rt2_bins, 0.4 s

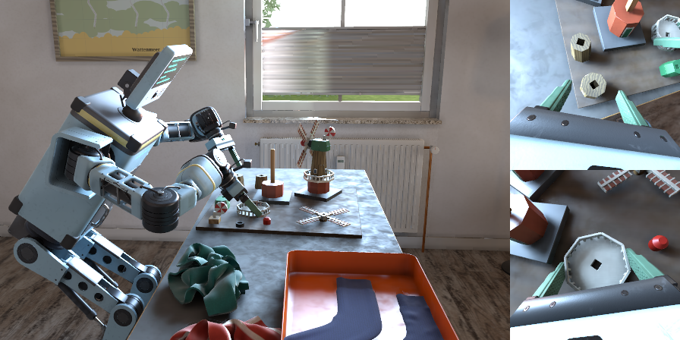R 579 -92 30, 60 21 -77, 34 -94 1, 105. L 470 195 93, 49 -27 -83, -47 -88 1, 82. Base. Camera 730 -1661 573, -9 96 -26, 100 9 -1

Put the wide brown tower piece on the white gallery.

0 128 128 137 128 128 128 51 128 128 128 128 128 128 66 128 128 128
